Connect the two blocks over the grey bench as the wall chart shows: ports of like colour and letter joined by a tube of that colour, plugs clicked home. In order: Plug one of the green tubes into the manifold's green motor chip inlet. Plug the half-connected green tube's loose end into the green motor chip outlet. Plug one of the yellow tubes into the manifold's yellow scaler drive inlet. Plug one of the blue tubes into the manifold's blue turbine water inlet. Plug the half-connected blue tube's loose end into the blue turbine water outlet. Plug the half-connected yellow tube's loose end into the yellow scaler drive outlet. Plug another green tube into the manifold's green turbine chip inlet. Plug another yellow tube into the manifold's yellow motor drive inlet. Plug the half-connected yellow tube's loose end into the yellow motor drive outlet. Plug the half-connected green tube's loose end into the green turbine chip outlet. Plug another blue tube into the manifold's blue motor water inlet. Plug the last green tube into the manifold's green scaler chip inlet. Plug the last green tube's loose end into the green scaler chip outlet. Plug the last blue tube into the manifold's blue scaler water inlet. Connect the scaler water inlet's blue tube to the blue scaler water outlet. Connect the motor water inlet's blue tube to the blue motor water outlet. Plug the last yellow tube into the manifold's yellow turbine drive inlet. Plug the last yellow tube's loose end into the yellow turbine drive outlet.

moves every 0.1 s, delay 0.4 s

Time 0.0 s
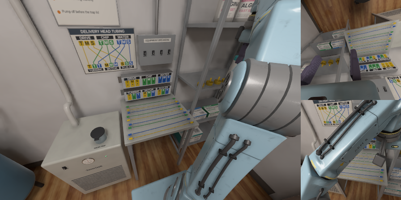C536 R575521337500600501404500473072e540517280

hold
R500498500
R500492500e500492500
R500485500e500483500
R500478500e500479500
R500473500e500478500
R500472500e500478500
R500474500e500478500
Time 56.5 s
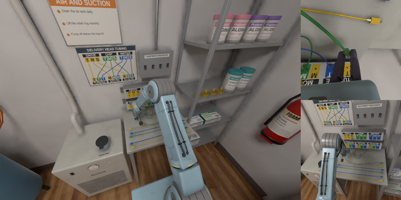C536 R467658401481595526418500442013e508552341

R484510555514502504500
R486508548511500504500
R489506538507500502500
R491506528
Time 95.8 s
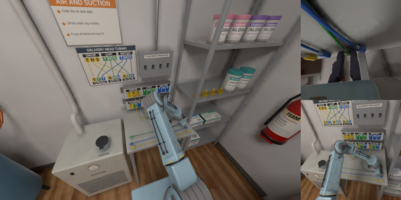C536 R574676404551585515472500596015e501579357

R499474502500497501500
R492471505499489502500
R486479509498480504500
R481487513498473505500
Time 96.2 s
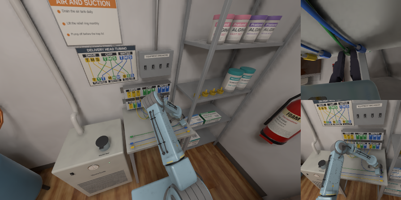C536 R574676404551585514472501596013e501579357

R480490514497470505500
R478492514497469505500
R478492514496469504500
R479492513495469504500
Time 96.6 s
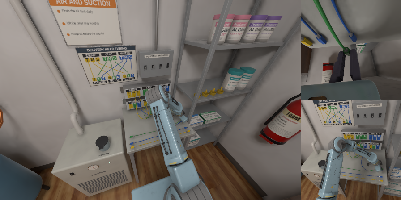C536 R570666407544587523452501588013e506568352

R479493513495469504500
R480493513495470503500
R480493513495470502500
R479493513494470502500
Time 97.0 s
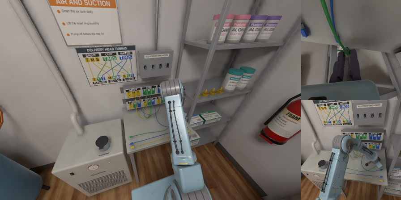C536 R560662413525591534418501557013e522556348

R480493516495470501500
R478496527499472501500
R476500539504475501500
R477505551510484503500
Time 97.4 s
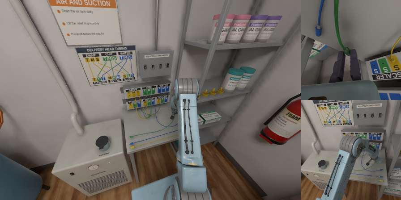C536 R552659419506594533401501514013e537553346

R479509557514494504500
R483510555514499504500
R485509548512500504500
R489507539508501503500
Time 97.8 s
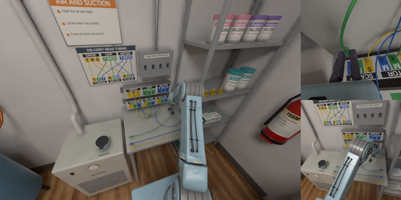C536 R542658432492594534403500475013e545559350

R492506529
R495503516
R498501505
hold
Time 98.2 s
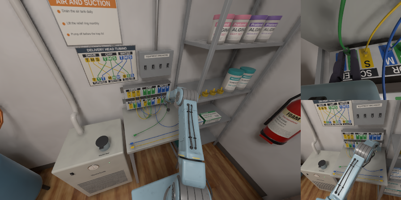C536 R535661454485586549404500471013e546574359

hold
R500501500
hold
R499500503
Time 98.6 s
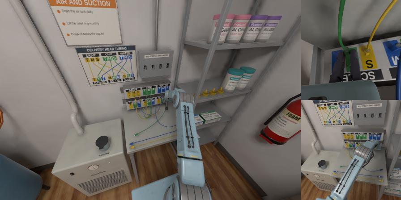C536 R533662460485585551404500472013e544582362

R497499508
R495499511
R496499511
R496500511
R496500513
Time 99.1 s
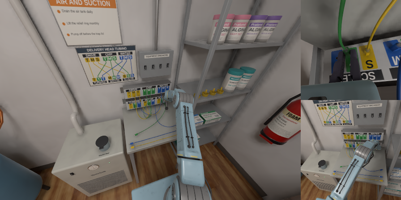C536 R533662461485585551404500472013e544582363

R496500514
hold
R498500507
hold
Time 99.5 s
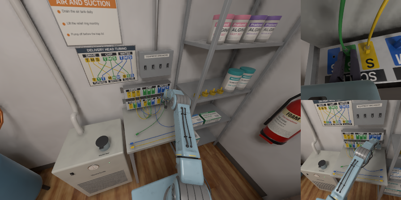C536 R531662466485585550404500473013e541587365

hold
R499500504
R500500501503499500510
R500500501502499500509
hold
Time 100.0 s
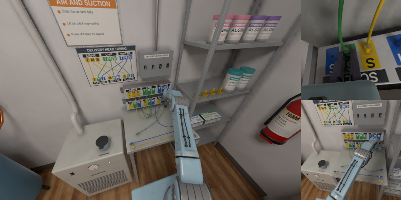C536 R531662467486586549404499473013e540591366

R500500500501500500500
R501498498
R502488491
R503479480499500500500
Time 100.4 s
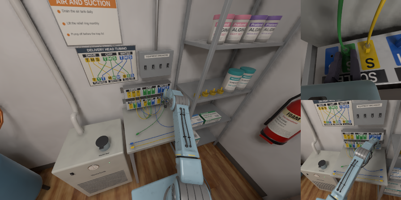C536 R531662467485585550404500472023e541590365

R508481464496500499500
R513491451493500498500
R517497443491500497500
R518500439490500497500
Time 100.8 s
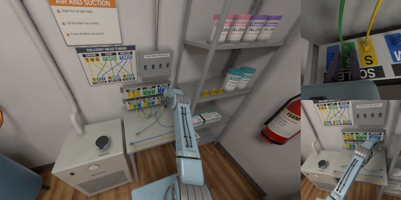C536 R532657463485585551404500472023e542582362

R518500438489500497500
R517500438489498497500
R508501438491492497500
R497502440493485498500
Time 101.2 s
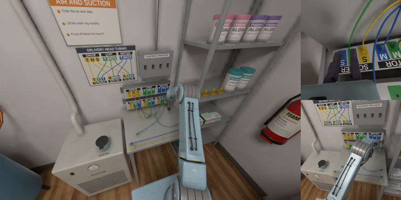C536 R537655443488590542404500473023e545567355

R482501453497477499500
R470501467501471501500
R464502476503469503500
R464502479503469503500
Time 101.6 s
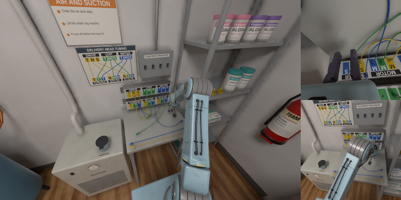C536 R542655416490595529406500465023e548552344

R463502480503469504500
R463501481503469505500
R464501481502469505500
R464502481501469505500
